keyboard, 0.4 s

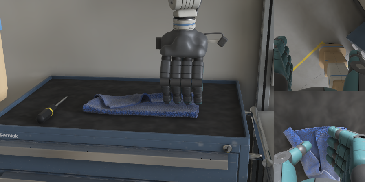R 123 357 1043, 1 100 -1, -23 -1 -97, 41, tips 0 -35 180, 43 32 184, 14 32 184, -14 32 184, -43 32 184. L -932 309 862, 0 100 0, 82 0 57, 156, tips 0 97 180, 43 -93 183, 14 -93 183, -14 -93 183, -43 -93 183. Camera 407, -1 32 95, 100 3 0

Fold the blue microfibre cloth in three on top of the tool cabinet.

R> d1 w6
